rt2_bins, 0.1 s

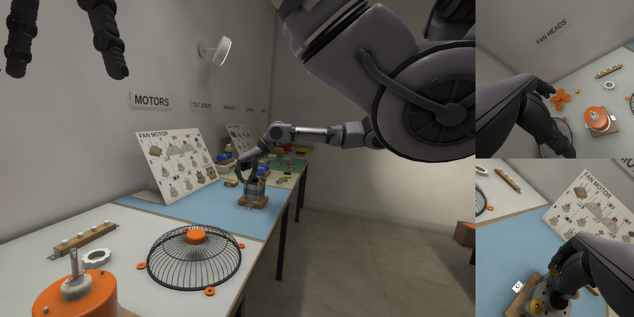R 501 -506 104, 0 0 -100, 100 -5 0, 11, tips 12 34 124, 21 58 125, 5 61 125, -12 42 56, -27 39 52. L 602 158 394, 0 0 -100, -100 0 0, 96, tips 15 12 123, 26 -105 124, 5 -106 125, -16 -106 122, -40 -102 103. Base. Camera 406 342 360, 15 -97 -20, -99 -16 5

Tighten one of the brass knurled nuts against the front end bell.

0 128 128 128 128 128 128 255 128 128 128 128 128 128 128 128 128 128 128 128 128 128 128 128 128 128 128 128 128 0 128 128 128 128 128 128 128 128 128 128 128 128 128 128 128 128 128 128
